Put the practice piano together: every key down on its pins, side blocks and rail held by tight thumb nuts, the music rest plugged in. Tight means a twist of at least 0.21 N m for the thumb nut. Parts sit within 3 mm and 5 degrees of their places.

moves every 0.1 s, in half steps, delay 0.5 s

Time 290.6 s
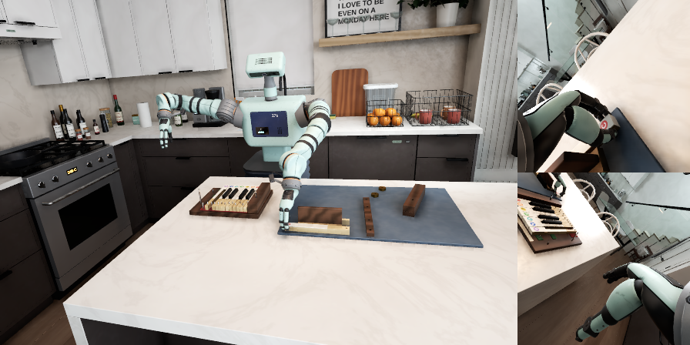C519 R389585613500600500496500400080t513490603i520589604m505590605e383549709 L510631491500600500525500597018t513475604i520444605m506444605e553567575

L468496512
L468498512
L471498513
L478496511
L488496508
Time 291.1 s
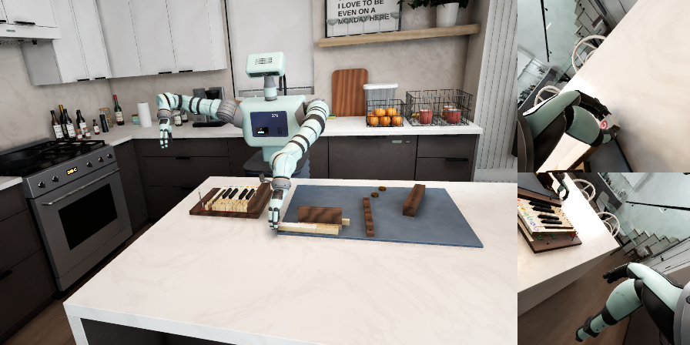C519 R389585613500600500496500400080t513490603i520589604m505590605e383549709 L500631493500600500525500597018t513475604i520444605m506444605e546569576

hold
L502496506
hold
hold
Lt501492498i499505499m500504499
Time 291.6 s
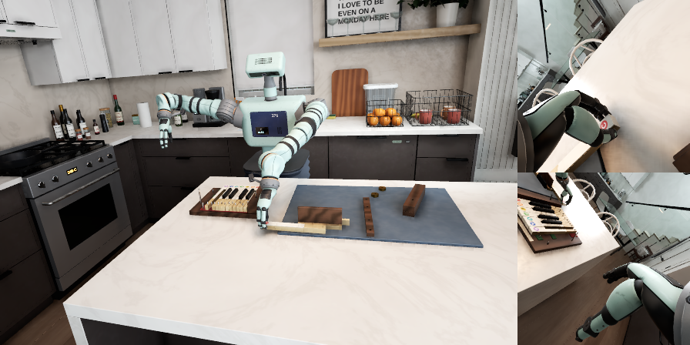C519 R389585613500600500496500400080t513490603i520589604m505590605e383549709 L492631495500600500525500597018t512475604i520444605m506444605e538572578

Lt500497500i500502500m500501500
Lt500501500i500499500m500499500
Lt500501500i500499500m500499500
Lt500501500i500498500m500498500
Lt500502500i500497500m500497500
Lt500503500
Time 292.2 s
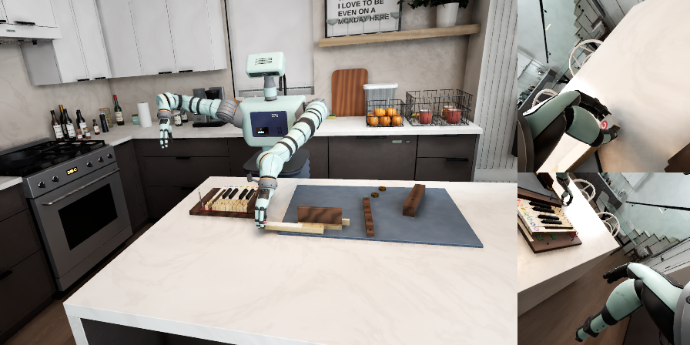C519 R389585613500600500496500400080t513490603i520589604m505590605e383549709 L492631495500600500525500597019t512475604i520444606m506444605e538572578

Lt500503500m500499500
Lt500503500
hold
hold
hold
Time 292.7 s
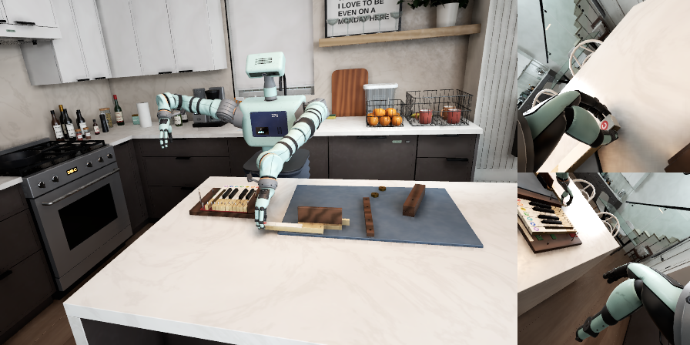C519 R389585613500600500496500400080t513490603i520589604m505590605e383549709 L492631495500600500525500597025t512478605i520441606m506440605e538572578

L503482503
L507466502
L521456500e520462492
L539456497e534456490
L562464490
L574476484500502500500
L574488484
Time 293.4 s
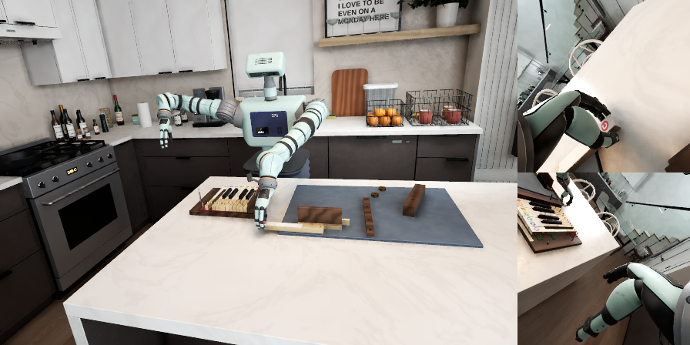C519 R389585613500600500496500400080t513490603i520589604m505590605e383549709 L492629495500600500525500597028t512481605i520440606m506440605e539569578

L563496487501502502500
L545500490
L530504495500502500500
L515504502
hold
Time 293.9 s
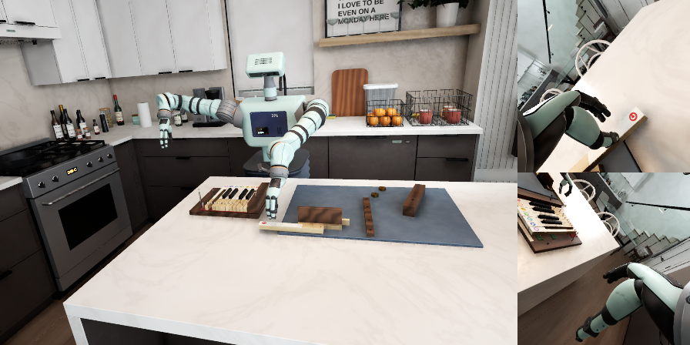C519 R389585613500600500496500400080t513490603i520589604m505590605e383549709 L505621492500600499526501597028t512481605i520440606m506440605e553561575

L503496503
hold
hold
L502510501
L502522501502498499500
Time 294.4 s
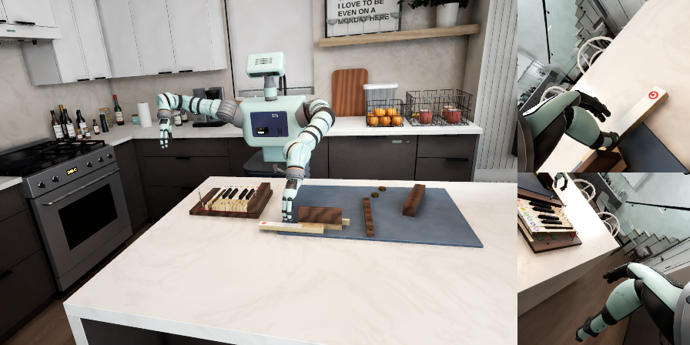C519 R389585613500600500496500400080t513490603i520589604m505590605e383549709 L514622489500600500527500596028t512481605i520440606m506440605e558562574

L502526501
L503526503500500500500
L503522503
L503518503
L503510503
hold
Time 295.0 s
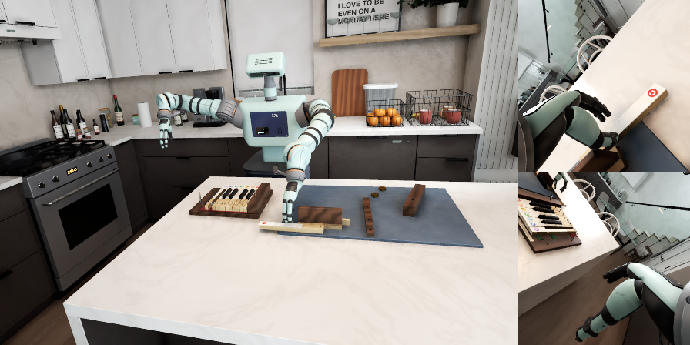C519 R389585613500600500496500400080t513490603i520589604m505590605e383549709 L514626489500600501527499596028t512481605i520440606m506440605e556566574

hold
hold
Lt501494500i500506500m500505500
hold
Lt500494500i500506500m500505500
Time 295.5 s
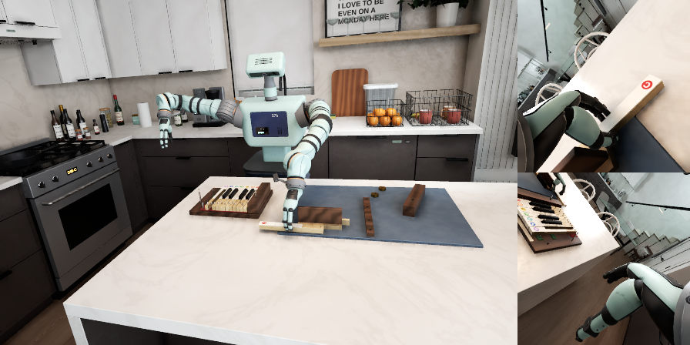C519 R389585613500600500496500400080t513490603i520589604m505590605e383549709 L514631489500600500527500596028t512481605i520440606m506440605e555569574

Lt500499500i500504500m500505500
Lt500495499i500503499m500502499
Lt501490497i499505498m499503498
Lt502485496i499506498m499504498
hold
Lt501487496i499507498m500506498
L503490503
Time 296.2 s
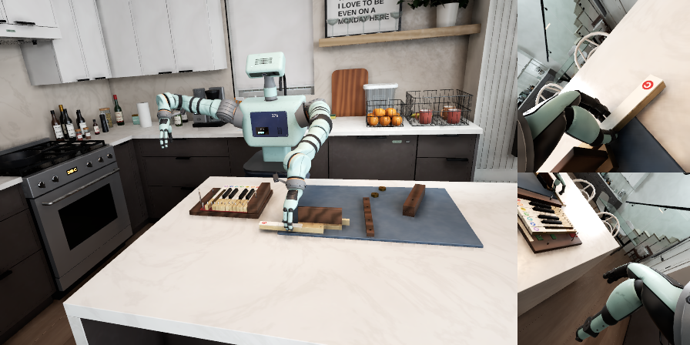C519 R389585613500600500496500400080t513490603i520589604m505590605e383549709 L514631489500600500527500596020t512478605i520446606m506445606e555569574

L503482503i499508498
L501472504
L502462506
L504460505e500474500
L503464503
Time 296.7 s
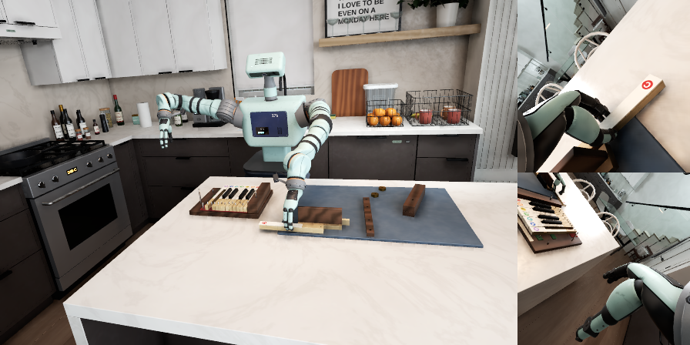C519 R389585613500600500496500400080t513490603i520589604m505590605e383549709 L514631489500600500527500596018t513475605i520445606m505445605e555569574

L503472503
hold
hold
hold
L501496504
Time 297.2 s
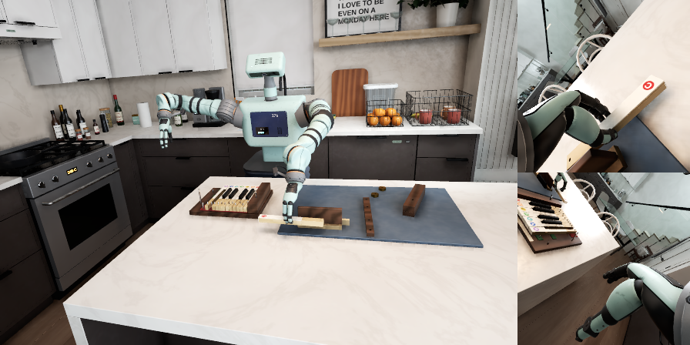C519 R389585613500600500496500400080t513490603i520589604m505590605e383549709 L514623489500600500527500596018t512476604i520446606m506445605e556562574

hold
L501496504
hold
hold
hold
L501480504
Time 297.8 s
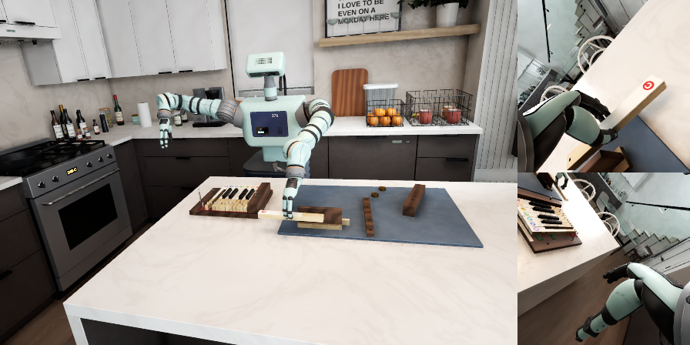C519 R389585613500600500496500400080t513490603i520589604m505590605e383549709 L514621489500600500527500596018t512476604i520446606m506445605e556561574

L498462507500502500500
L487452521500510500500
L474450533500520500500
L456458549500530500500
L439468562501538502500
L431480569501544502500
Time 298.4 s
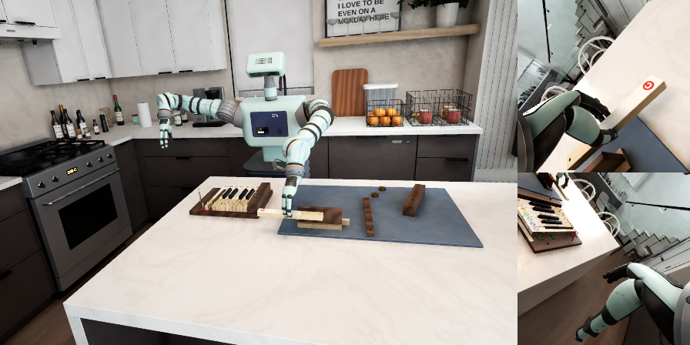C519 R389585613500600500496500400080t513490603i520589604m505590605e383549709 L513617489500600500527499596018t512476604i520446606m506445605e557559574

L428490572501546502500e498492501
L426494573500546500500e490498501
L426496575502546499500e485510498
L426498575502548501500e480516498
L426498575501548502500e474518497
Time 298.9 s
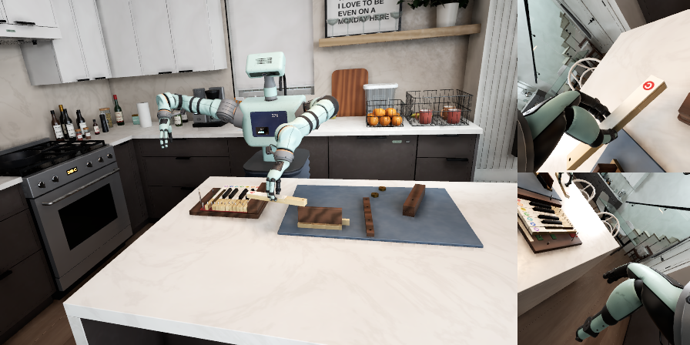C519 R389585613500600500496500400080t513490603i520589604m505590605e383549709 L499608502500600500554500584018t512476604i520446606m506445605e562551575

L426498573501546502500t503487497e468522499
L428498572501546502500e460524500
L428498574501546502500e454528499
L428496572501546502500e449526505
L428498572501546502500
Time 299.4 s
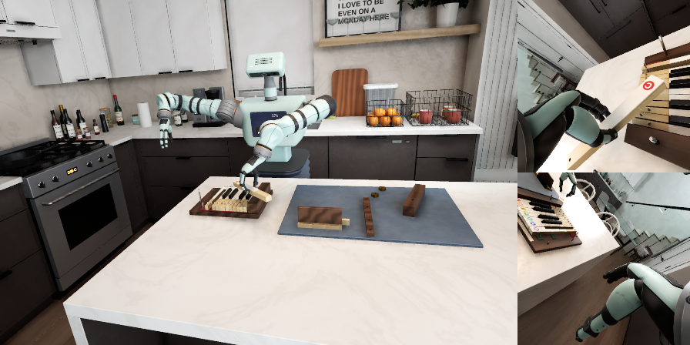C519 R389585613500600500496500400080t513490603i520589604m505590605e383549709 L479608522500600500585500553018t512476604i520446606m506445605e558552575

L428498572500546500500
L433504568500544500500
L438512565501540502500
L452526550501530502500
L469534535501520502500
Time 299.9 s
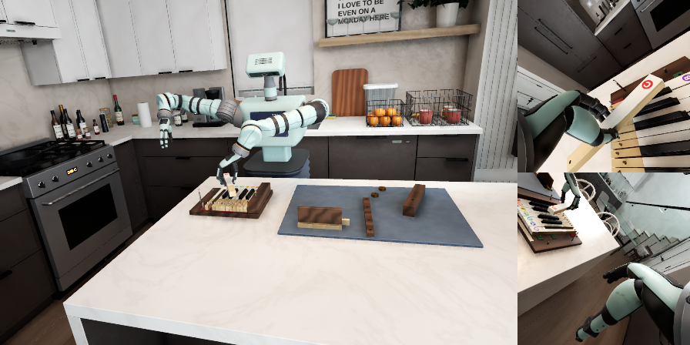C519 R389585613500600500496500400080t513490603i520589604m505590605e383549709 L458608541500600500599500511018t513476605i520446606m506445605e546558576

L487534519500510500500t501487496
L500528506498504501500
L503514503
hold
L504498501
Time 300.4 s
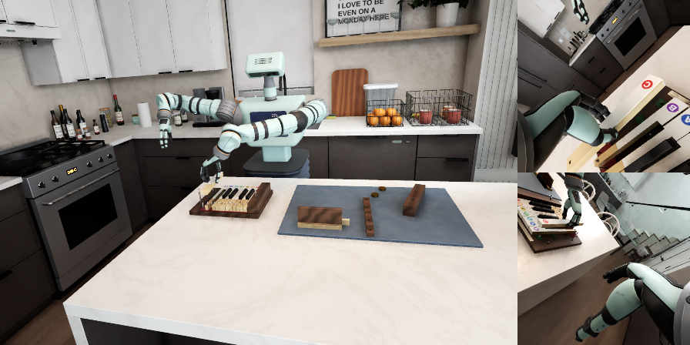C519 R388585613500600500496500400080t513490603i520589604m505590605e383549709 L442614556499600501598501479018t514476605i520446606m506445605e530566582

hold
hold
hold
hold
hold
L504496501
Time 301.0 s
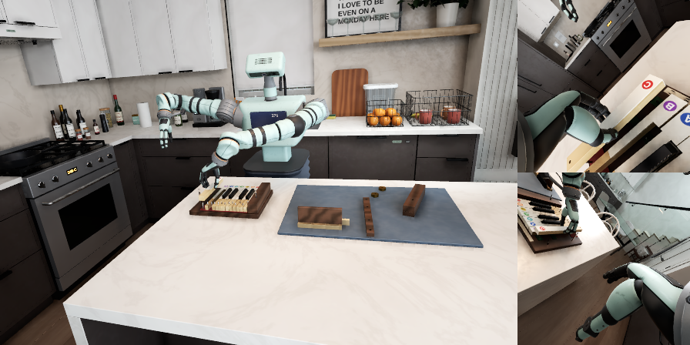C519 R389585613500600500496500400080t513490603i520589604m505590605e383549709 L442619556499600500597501477018t513476605i520446606m506445605e529569582

hold
L505496503
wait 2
L505502503502504501500
L505506503504506505500t500487496m500505498
L503504503
L505500503
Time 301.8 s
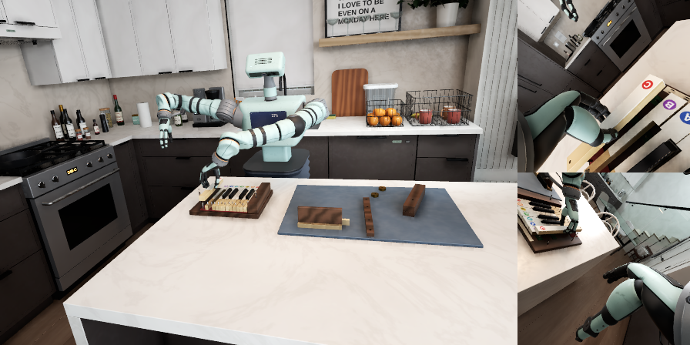C519 R389585613500600500496500400080t513490603i520589604m505590605e383549709 L442619556499600500597501477018t513476605i520446606m506445605e529569582

hold
hold
hold
L503496503499498502500
L503496503499496502500e505494496
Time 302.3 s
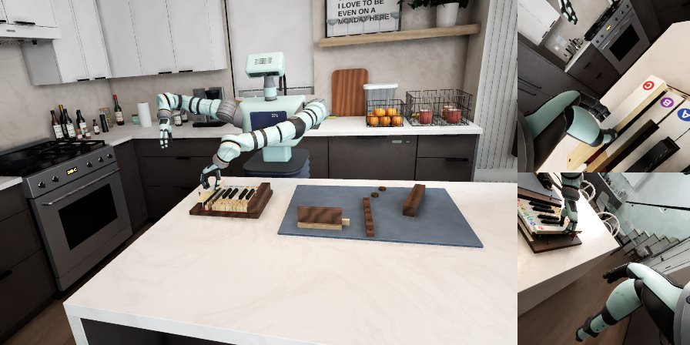C519 R389585613500600500496500400080t513490603i520589604m505590605e383549709 L442620556497600502597503474018t512476605i520446606m506445605e529571582

L505496503501496502500e501494498
hold
hold
hold
hold
L502498501500498500500
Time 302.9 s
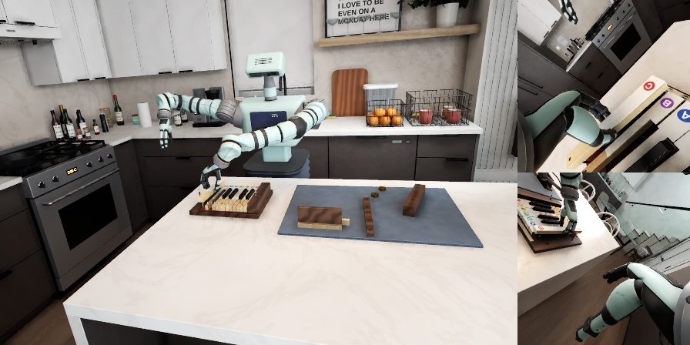C519 R389585613500600500496500400080t513490603i520589604m505590605e383549709 L442620557496600501597504476018t512476605i520446606m506445605e531570581

L502498499498496501500
hold
Lt502487496
L503500503
L503502503
L502504501
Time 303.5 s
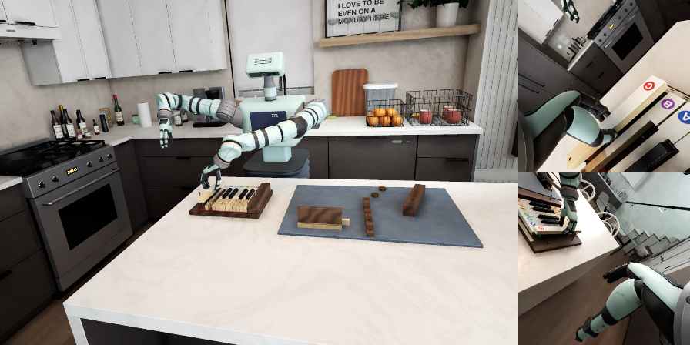C519 R389585613500600500496500400080t513490603i520589604m505590605e383549709 L442620556496600501597504478018t512476605i520446606m506445605e531570581

L502504501
L503502503
hold
hold
L504496501
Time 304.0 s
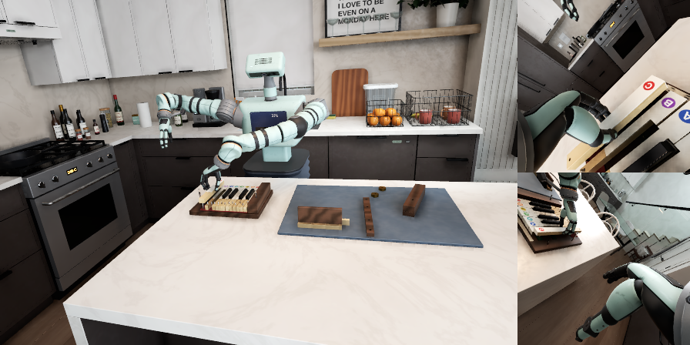C519 R389585613500600500496500400080t513490603i520589604m505590605e383549709 L442621556496600501598504478018t512476604i520446606m506445605e531570581

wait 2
L501500504500500492500
L501504504495500485500
L502508506491500490500
L502508506489500499500t503487496
L504502505492500502500
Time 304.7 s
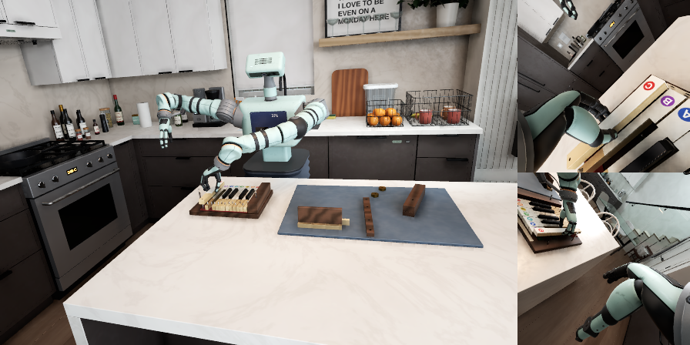C519 R389585613500600500496500400080t513490603i520589604m505590605e383549709 L442622556496600501598504478018t512476604i520446606m506445605e531571581

hold
hold
hold
hold
Lt502494499i499504499m499503499
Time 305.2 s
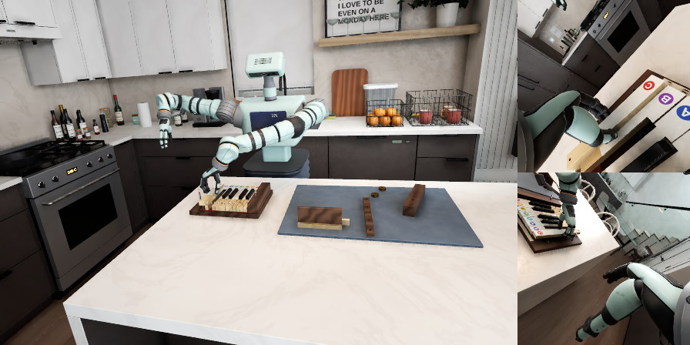C519 R389585613500600500496500400080t513490603i520589604m505590605e383549709 L442624557502600494598497479018t513475604i520446606m506445605e529570582

Lt500499500i500499500m500500501
Lt500501500m500499500
Lt500501500i500498500m500498500
Lt500502500i500498500m500498499
L504498501t500503500i500497500m500497500
Lt500505500i500497500m500497500
Lm500499500
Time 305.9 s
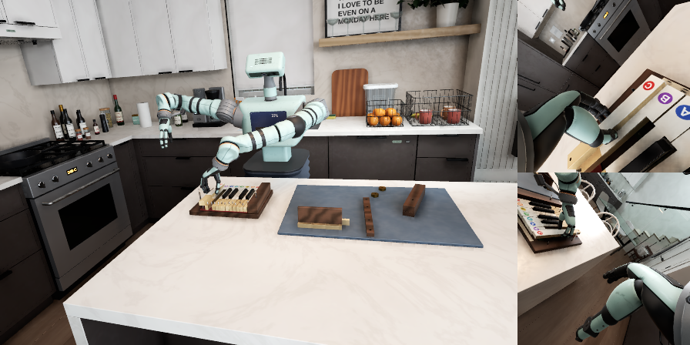C519 R389585613500600500496500400080t513490603i520589604m505590605e383549709 L442624557502600494598497478020t512476605i520444606m506444606e529570582

Lt501505500
hold
hold
hold
Lt500499500
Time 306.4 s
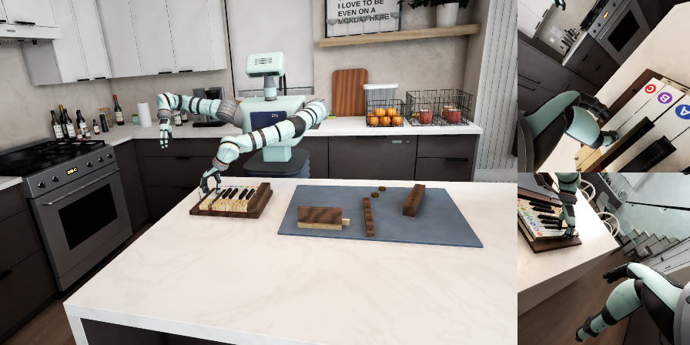C519 R389585613500600500496500400080t513490603i520589604m505590605e383549709 L442624556502600494598497478027t512480604i520441606m506440605e529570582

Lt500498500
hold
L503486503t500495500i500504499m499503500
L503468503t500496499i499505499m499502499
L510450499500498500500t500492499i499506499m499504499
L522436491501492502500t500492498i499505499m500504499
L544436480501482502500t500502500i500499500m500499500e547452482
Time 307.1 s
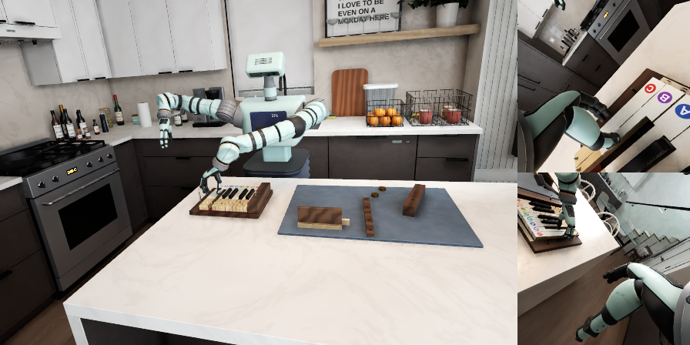C519 R389585613500600500496500400080t513490603i520589604m505590605e383549709 L442624556502600494598497478029t513482604i520440606m506441605e530570582

L569452466501472502500t500499500i500501500m500501500e573452478
L587470457501466504500t499504502i500497501m500499501e590462479
L594486451502462506500e589470483
L594494451502462506500t500502501e585476491
L594498453501462504500t500501500e576478496
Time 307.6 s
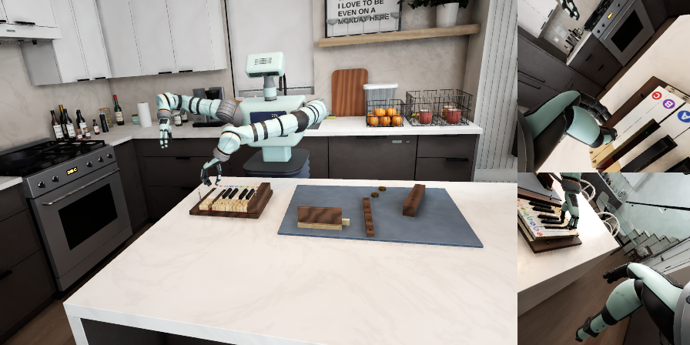C519 R389585613500600500496500400080t513490603i520589604m505590605e383549709 L447612554501600494599498486015t513473603i520447605m505445604e536561579

L592498453503462503500e570478502
L592496453503462503500
L594496453503462503500
L594498453503462503500
L594498451503462503500
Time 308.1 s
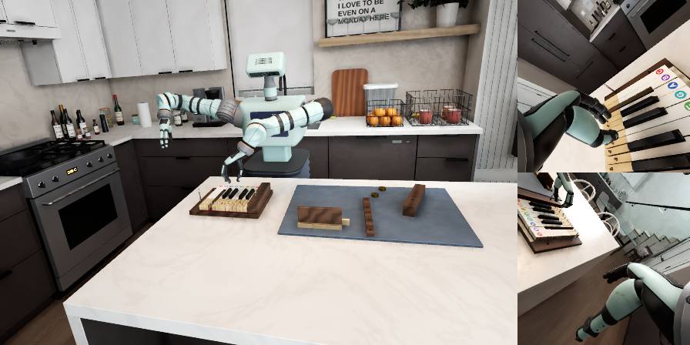C519 R389585613500600500496500400080t513490603i520589604m505590605e383549709 L471608541499600494598503520021t513477605i520444606m505444605e561552575

L594498451503462503500e548488513
L594496451504462505500e542488514
L592496453504462505500e538490514
L592498453503462503500
L592496451503462503500
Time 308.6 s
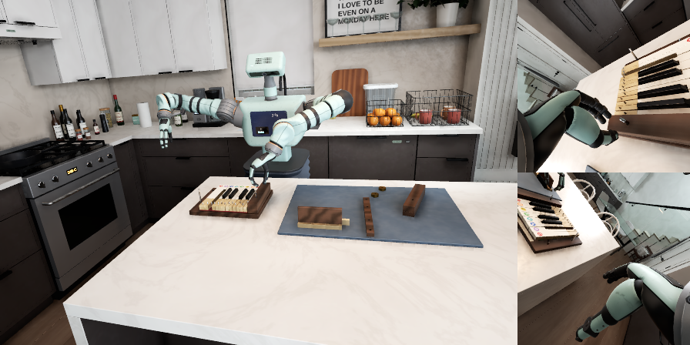C519 R389585613500600500496500400080t513490603i520589604m505590605e383549709 L496608527496600497584505554021t513478605i520444606m505444605e578547578

L594496451506462505500
L594496453506462505500
L594498453505462503500
L592500451505462503500e507504504
L592504451505462503500e502506501
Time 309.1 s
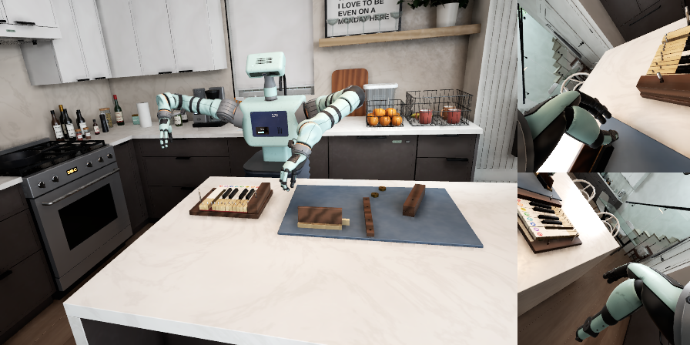C519 R389585613500600500496500400080t513490603i520589604m505590605e383549709 L521608513492600498559506581021t513478605i520444606m505444605e590545582

L588514452506462505500
L578528460503468503500
L560546471502476501500
L538550482502484501500
L515546493
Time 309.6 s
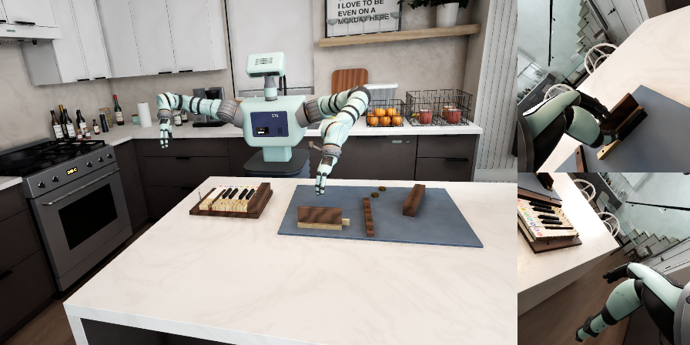C519 R389585613500600500496500400080t513490603i520589604m505590605e383550709 L546609500489599501526502597021t513478605i520444606m505444605e594547583

L502530499
L499510502
hold
hold
hold
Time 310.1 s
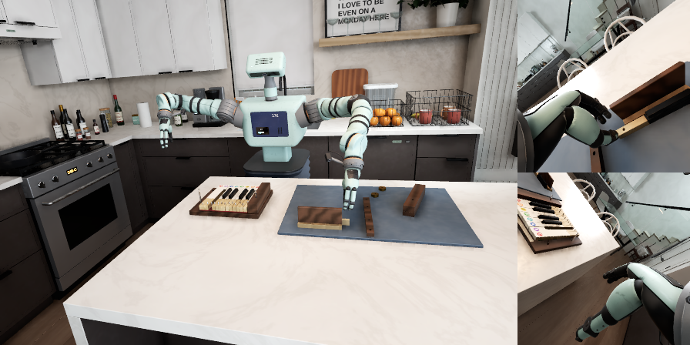C519 R389585613500600500496500400080t513490603i520589604m505590605e383549709 L560621492486599502506499600021t513478605i520444606m505444605e593555581

L501498502
hold
hold
hold
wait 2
L499496502
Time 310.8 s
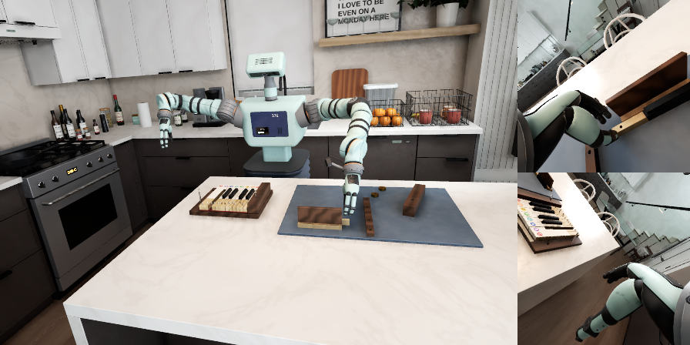C519 R389585613500600500496500400080t513490603i520589604m505590605e383549709 L560623492486599502507499600021t513478605i520444606m505444605e593556580

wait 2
L501498504
hold
L501498502
L501504502
L501512502498502501500
L502518499
L502522499498502499500
L502522501
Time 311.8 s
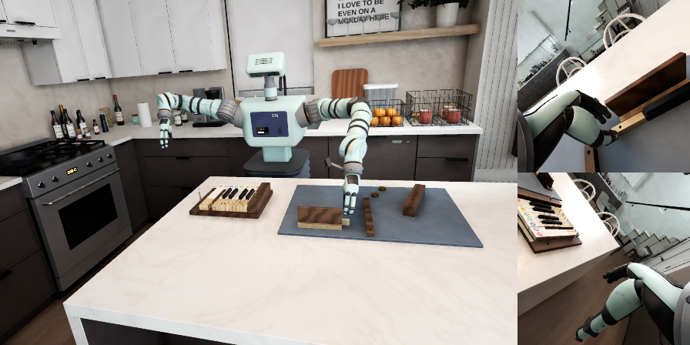C519 R389585613500600500496500400080t513490603i520589604m505590605e383549709 L559623492486599502507499600021t513478605i520444606m505444605e593556580

L501520502500500500500
L501516502
L501510502
hold
L501498504
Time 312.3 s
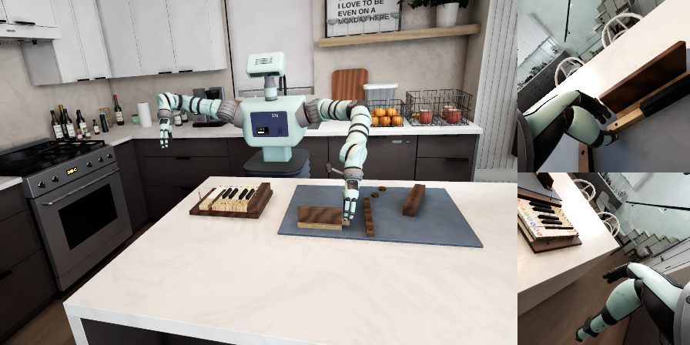C519 R389585613500600500496500400080t513490603i520589604m505590605e383549709 L560628492487599501508501600021t513478605i520444606m505444605e592560580

hold
hold
Lt500497500i500503500m500503500
Lt500494500i500506500m500505500
hold
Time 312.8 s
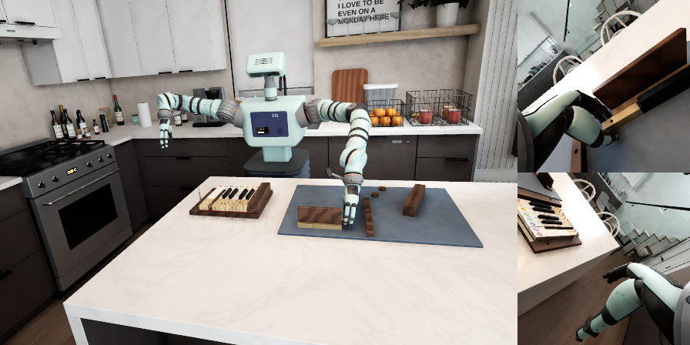C519 R389585613500600500496500400080t513490603i520589604m505590605e383549709 L560631491486599501508500600021t513478605i520444606m505444605e592562579

Lt500495500i500506500m500505500
Lt500495500i500506500m500505500
Lt500500499i500506500m501500500
Lt500498499i500503499m500501499
Lt501493498m500503498
Lt501488497i499504498m500505498
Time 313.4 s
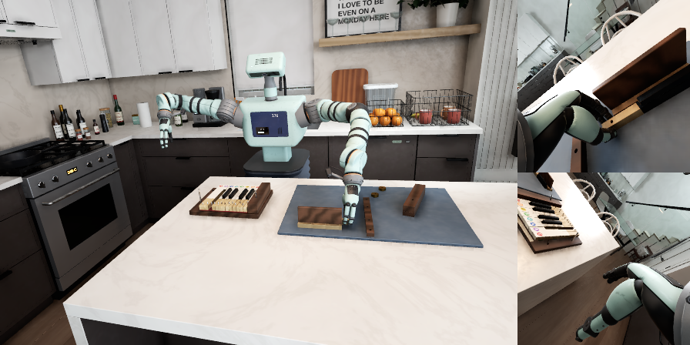C519 R389585613500600500496500400080t513490603i520589604m505590605e383549709 L560631492486599501508500600011t513473605i520450606m505448606e592561579

Lt501487496
Lt501489497i499505498
Lm499505498
L503498510
L505498517e505486503
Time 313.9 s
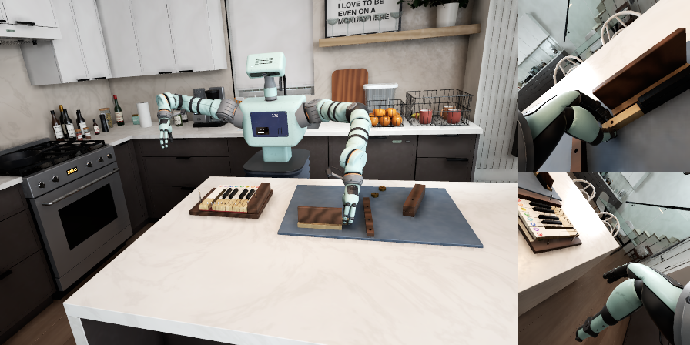C519 R389585613500600500496500400080t513490603i520589604m505590605e383549709 L560631492486599501508500600009t513472605i520452606m506450605e592561579

L507496523
L506496527
L507496531
L509498535
L507496531
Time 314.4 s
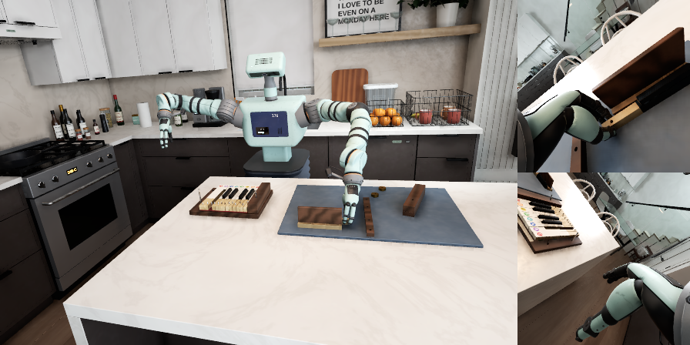C519 R389585613500600500496500400080t513490603i520589604m505590605e383549709 L560631493486599501508500600008t513471605i520452606m505450605e593560580

L508496527
L504496522
L503498516
L503498510
hold
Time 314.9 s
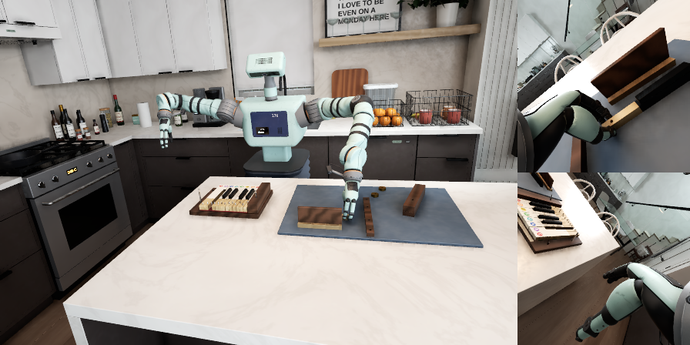C519 R389585613500600500496500400080t513490603i520589604m505590605e383549709 L562631501486599500508501600008t513472605i520452606m505450605e598554583

hold
L501496502
Lt501492498i499504499m500504499
Lt500497499i500501499m500501499
Lt500501500i500499500m500499500
